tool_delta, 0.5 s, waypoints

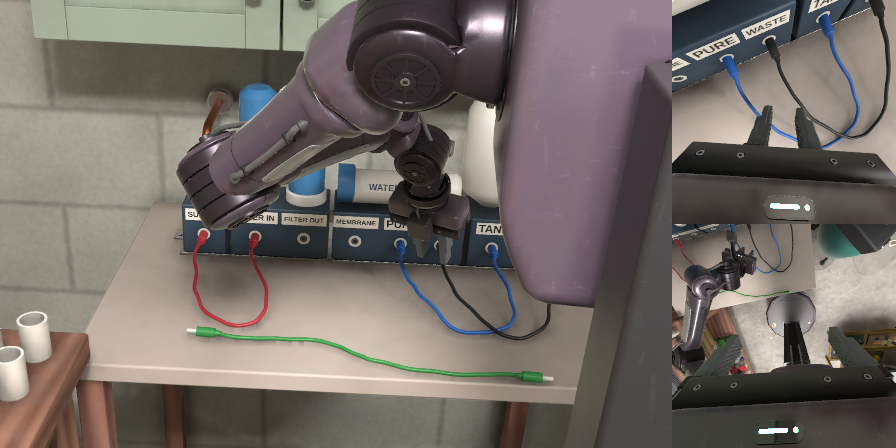R 293 98 956, 0 100 0, 99 0 -14, 110. L 179 596 1123, 20 91 36, 87 1 -49, 28. Base. Camera 686, 2 44 90, 100 -4 0

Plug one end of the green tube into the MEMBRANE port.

R499500500 L439613474471501563500
